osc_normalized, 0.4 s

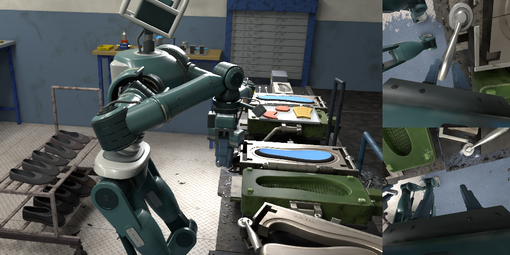R 314 -363 305, 0 -1 -100, 1 -100 1, 60. L 304 -120 168, -3 2 -100, 91 -41 -4, 29. Base. Camera 359 -1322 743, -13 93 -36, 99 14 2

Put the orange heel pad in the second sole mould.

[0.000, 0.000, 0.000, 0.000, 0.000, 0.000, -0.09, -0.039, 0.022, 0.139, 0.010, 0.029, -0.056, 0.18, 0.002, -0.003, -0.001]
